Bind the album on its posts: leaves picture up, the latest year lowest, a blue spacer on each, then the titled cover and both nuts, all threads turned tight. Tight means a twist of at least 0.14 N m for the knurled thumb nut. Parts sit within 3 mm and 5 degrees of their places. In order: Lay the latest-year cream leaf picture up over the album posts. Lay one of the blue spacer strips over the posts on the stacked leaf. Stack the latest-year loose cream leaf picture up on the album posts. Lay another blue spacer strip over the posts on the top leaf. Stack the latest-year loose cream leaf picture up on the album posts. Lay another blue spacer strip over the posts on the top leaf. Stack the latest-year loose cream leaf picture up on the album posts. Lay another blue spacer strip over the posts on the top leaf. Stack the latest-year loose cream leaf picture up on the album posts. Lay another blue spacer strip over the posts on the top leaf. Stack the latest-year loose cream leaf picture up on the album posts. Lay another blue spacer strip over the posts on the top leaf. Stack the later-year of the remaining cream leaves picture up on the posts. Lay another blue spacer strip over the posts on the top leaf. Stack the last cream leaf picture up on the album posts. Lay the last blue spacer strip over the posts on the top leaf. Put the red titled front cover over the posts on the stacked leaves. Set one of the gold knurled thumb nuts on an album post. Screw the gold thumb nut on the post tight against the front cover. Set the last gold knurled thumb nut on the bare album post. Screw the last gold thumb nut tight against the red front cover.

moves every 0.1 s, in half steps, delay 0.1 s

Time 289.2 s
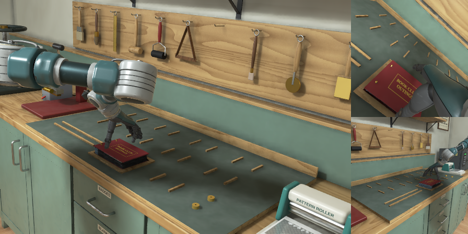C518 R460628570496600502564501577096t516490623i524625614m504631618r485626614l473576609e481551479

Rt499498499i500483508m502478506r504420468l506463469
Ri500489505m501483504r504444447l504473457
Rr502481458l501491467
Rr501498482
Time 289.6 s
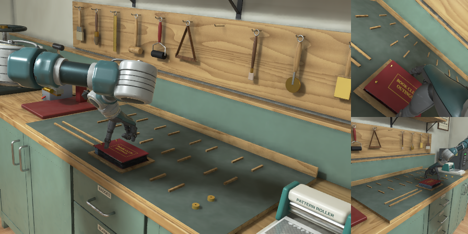C518 R460628570496600502564501577096t515488623i524607624m506608625r490540576l479537570e481551479

Rl500500496
Rr500500498l500500498
hold
Rl501500498
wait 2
R511500482t500510502i500492501m500496500l500500499
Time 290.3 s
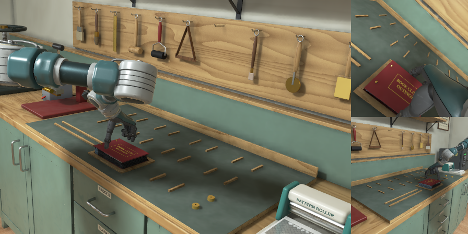C518 R460628570496600502564501577096t515488623i524606624m506607625r490540566l479539560e481551479

R529500464t500515502i500487501m500490500
R549498440t500517501i500485501m500488500e475492412
R563498423501498498500t500512500i500487500m501488500e465490393
R575500408t500511500i500488500m501488500e453488380
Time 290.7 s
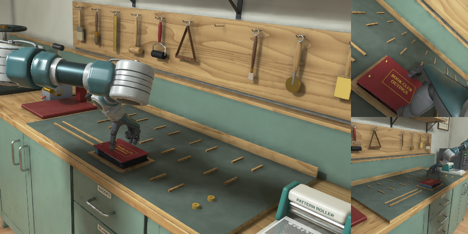C518 R468628561496600502564501577074t515504624i524591625m506596625r490540566l479539560e476549464

R582500401499498498500t500513500i500488500m500488500e445484383
R586500400499498498500t500513500i500488500m500488500
R586500400499496496500t500505500i500495500m500488500
R585500398t500502500i500495500m500490500
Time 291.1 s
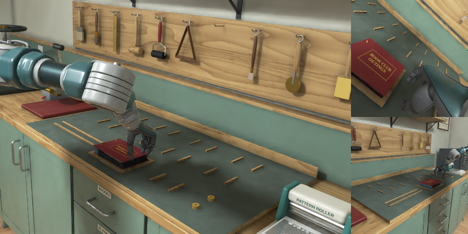C518 R485628541497600502562500578044t515519624i524575625m506580625r490540566l479539560e465545443

R585500398499498498500t500502500m500495500
R585502398499498498500t500499500i500499500m500499500e473440479
R584502401499496498500t501508499i500496499m500496499r500501499l500500499e485436498
R578500411499498496500t500502500i500499500m500499500r500501500l500501500e489460499
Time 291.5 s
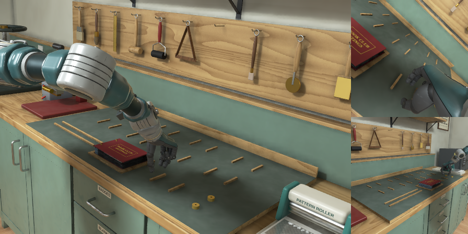C518 R502628520499600501561500580038t515520624i524572625m506573625r490540566l479539560e459533437

R573498421498500494500t500505499i500497499m500497499e481508478
R568500424499498496500t500498500i500501500m500501500r500500501e474552462
R568502420499496498500e471574458
R562510426i500502501l500499500e482578472
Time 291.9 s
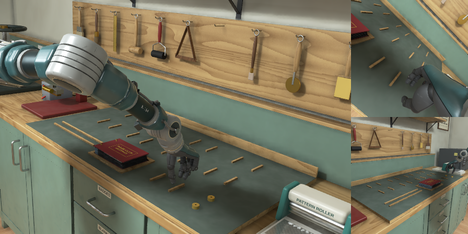C518 R516628505501600501560499580031t515524624i524570625m506571625r490541566l478540560e455535434

R545526445499498498500
R527536469499498498500
R511532488
R503520497
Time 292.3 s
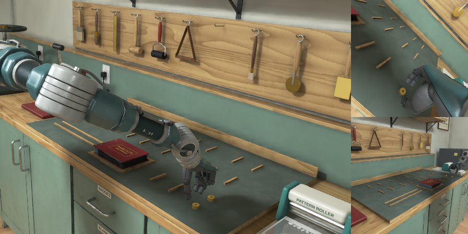C518 R526632493501600502559498581035t515522624i524572626m506572625r490540566l478539560e452548429

R498512501
R498508501
hold
hold
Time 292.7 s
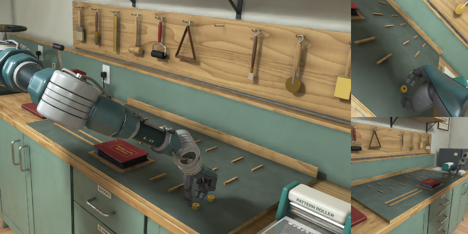C518 R527636492502600502558498581035t515522624i524572626m506572625r490540566l478539560e453550430

hold
R497498503
hold
R500506508
R504516513
R504520513
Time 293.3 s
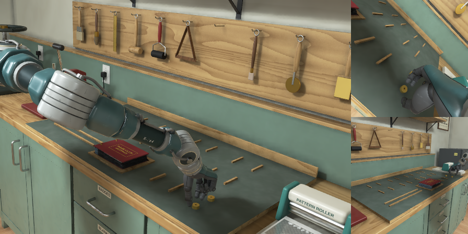C518 R527637493502600502558498581035t515522624i524572626m506572625r490540566l478539560e454551431

R501520510
R499516504
R499514502
R499510502
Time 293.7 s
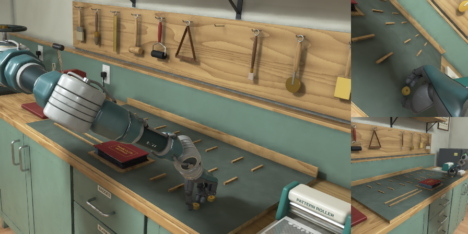C518 R528641494501600502558498581035t515522624i524572626m506572625r490540566l478539560e455552432

R497504503
hold
hold
Rt500501501i500498500m500499501
Rt500507501i500492500m500494501
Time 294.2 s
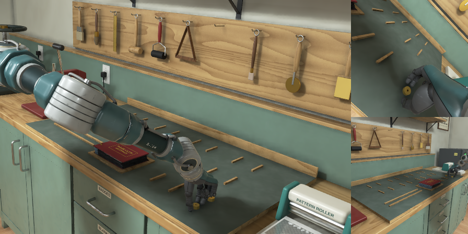C518 R528641494502600502558498581035t515521624i524572626m506572625r490540566l478539560e456553433

Rt500512500i500487500m500488500
Rt500513500i500494500m500492500
R499506502500500500500t500509499i500495499m500494499
Rt500510499m500497500
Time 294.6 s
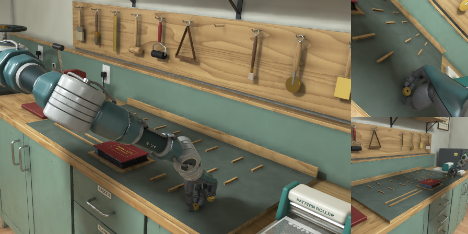C518 R527641494501600501559499581021t515525626i524561625m506561626r490540566l478539560e456553433

Rt501510497i500496499m500497499r500500499
Rt501516496i499495499m500496498r500500497l501501498
Rt502522494i499493498m499494497l501501497
Rt502523494i499493498m499494498r500500497
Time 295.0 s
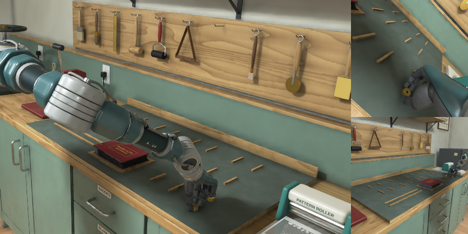C518 R527641494501600501558499581015t515527625i523557625m506558624r490540564l479539558e456553433

Rt502521494r500500497l501500498
Rr500500497l501500498
Rr500500497l500500498
R499504504t501519495i499495498m500497498r500500497l500500498
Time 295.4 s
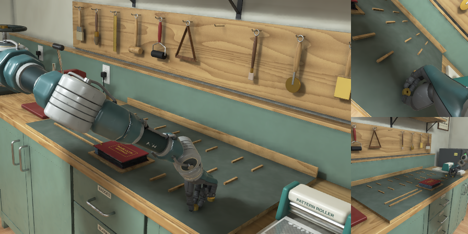C518 R528641494501600501558499581014t515528625i524557625m506557624r490540561l479540555e456553433

R499494504t501517495l500500498
R499480504t501516496r500501497l500501498
R495458506m500494498l500501498
R490442507t501515496i498492497m500493497
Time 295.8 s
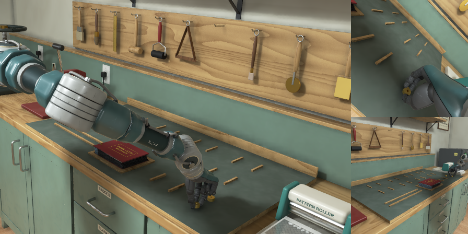C518 R528639495501600501558498581013t515530625i524558625m506559625r490541558l478540553e456552433

R485444513r500501499l500501499
R484458515l500501499
R489478513t500514496r499501499
hold
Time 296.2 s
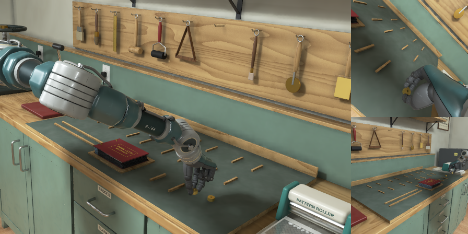C518 R525629497501600501558498581013t515530625i524558625m506558625r490542556l478542551e454545431

hold
hold
R496498501
hold
R495492504
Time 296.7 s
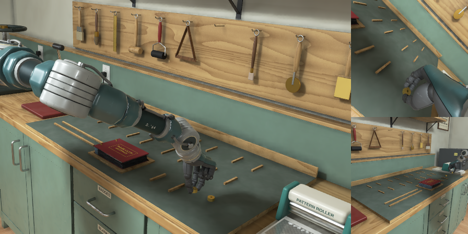C518 R525629497501600501558498581013t515530625i524558625m506558625r490542556l478542551e454544431

R490474509
R476462524500496500500
R450468550500490500500
R425482574500484500500
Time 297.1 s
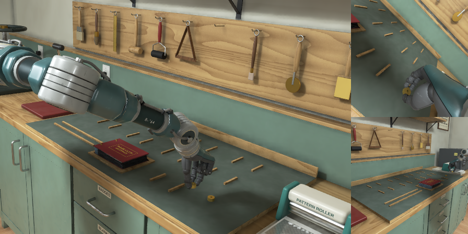C518 R522624500501600501557498582013t515530625i524558625m506558625r490542556l478542551e453540430

R410492591500482500500
R403496597500482500500
R400500600501482502500
R399500598501482502500
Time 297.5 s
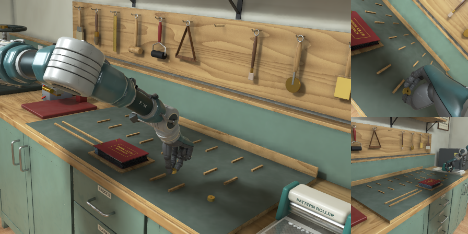C518 R505623518501600501546498589013t515530625i524558625m506558625r490542556l478542551e458531437

R401500597502482501500
R401498597502482501500e534536532
R401498597500480500500e539550541
R401498597500480500500
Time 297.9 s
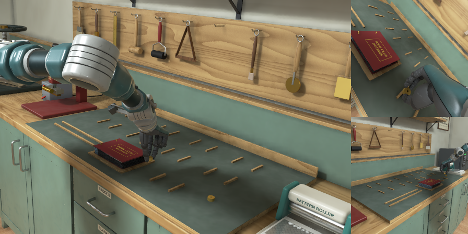C518 R486623537500600502535498594013t515530625i524558625m506558625r490542556l478542551e464537443

R401500597500482500500
R401500597502482501500
R402500595502482501500
R404498592500482500500
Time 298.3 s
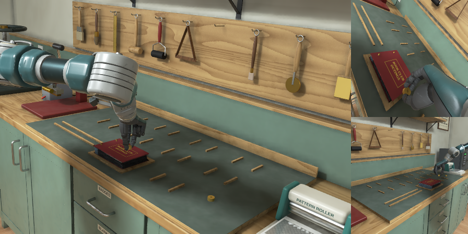C518 R468623555500600502524498597013t515530625i524558625m506558625r490542556l478542551e472543454

R407498589500482500500
R417500580500484500500
R435502563502486499500
R452502543502490499500
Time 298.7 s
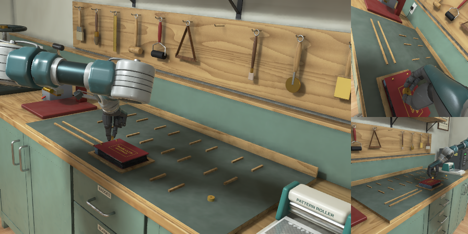C518 R449623575500600502510498599013t515530625i524558625m506558625r490542556l478542551e481551480

R469504523500494500500
R481506514
R490508507
R494506502
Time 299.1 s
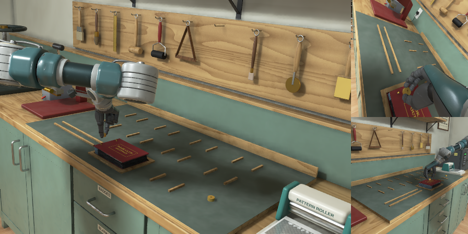C518 R443624580500600502506498600013t515530625i524558625m506558625r490542556l478542551e482553486

hold
hold
hold
R491510496
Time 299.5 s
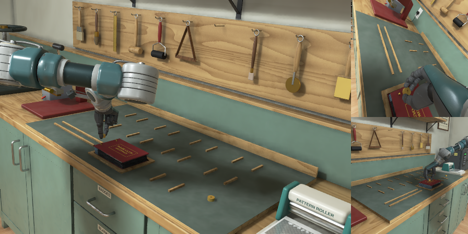C518 R443625581500600502506498600013t515530625i524558625m506558625r490542556l478542551e482553487

R486520494
R486522494t499514496i498491497r500501500
R492518494502500499500
R496512499
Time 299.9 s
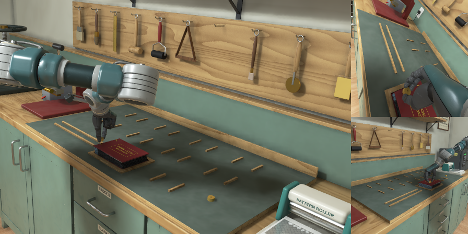C518 R441629580500600502507498600013t514530625i524557625m506558625r490543556l478542551e482555488

R500508500
R501506502t501513497i498492497
R501506502
R498506501
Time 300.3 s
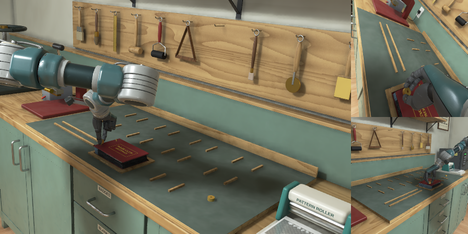C518 R442630580500600502507498600013t514529625i524557625m506558624r490543556l478542551e482555488

R498506499t501513497i498493498m500495498
R498506499t501512497
R497508497i499494498m501496499
Rt501511498i499494498
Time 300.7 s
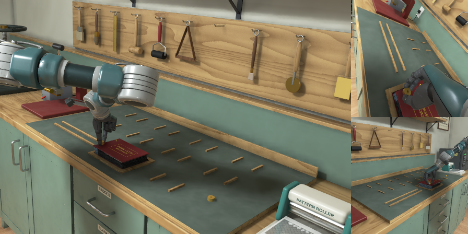C518 R442632581500600503507497600013t513529625i523557625m506559625r490543556l478542551e482556489

Rt502510498i499495498m500496499
Rt502509498i499496498
Rt502507498i499496499m500497499r500500501l501500501
Rt501506498i499497499m500498499r500499502l501499502
R496500495500508500500r500499503l501499502
R498500492500520500500t501507498i499495498m500496498
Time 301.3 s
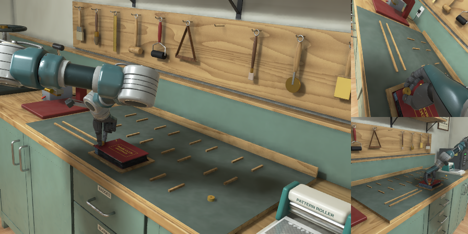C518 R442632581500600503507497600014t514530625i524558626m506560625r490542558l479541552e482556489

R498500492498544501500t502510498i499493498m500493497e500506521
R498498494498564501500t503513497i498490497m500490496r500501499l500501499e500512537
R497498497500574500500i498489496r500501498
R497500497500576500500i498491497m499492497r500501498l500501498
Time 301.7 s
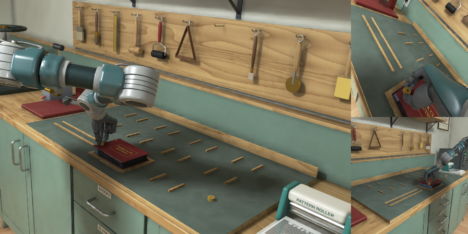C518 R442632580500600502539498592013t515532625i524559626m507560625r490542558l478541553e481558496

R496500495500578500500t501511497i498492497r500500498e491528571
R498500494498578501500t501510497m500494497
R499500496498578499500t501508498i498493498
R499500496498578499500t500508498r500501499
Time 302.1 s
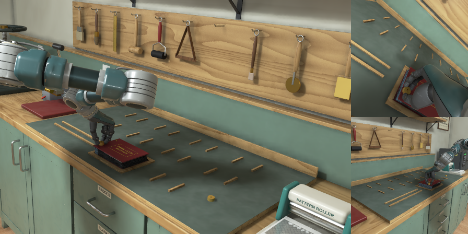C518 R442632580501600502580498560013t516531625i524559626m506560625r490543556l478542551e479564510

R499498496498578499500m499493498e478528567
R499500496498578501500
R499500496500578500500
R498500494499574498500m500496498e476518548
